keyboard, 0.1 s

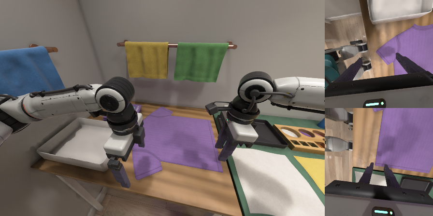R 216 365 239, 0 100 1, 18 -1 98, 40. L -95 366 203, 0 100 0, 18 0 98, 128. Base. Head 10 35. Camera 1259, 0 57 82, 100 0 0

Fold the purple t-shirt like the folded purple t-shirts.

R> d1 f6 L> f6 w1 x13
